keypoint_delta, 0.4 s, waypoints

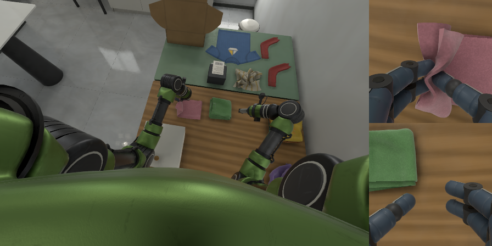R 335 699 326, 2 93 38, 99 4 -14, 32, tips 0 -25 145, 12 24 146, -12 24 146. L -29 756 447, -18 94 29, 97 22 -12, 0, tips 0 10 144, 12 -4 146, -12 -5 147. Base. Camera 871, 0 93 36, 100 0 0

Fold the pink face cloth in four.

R500500500504500499496500501t500500500i500500500m500501500 L505502499495499500496498499t500472483i500523486m500526486 B500500500
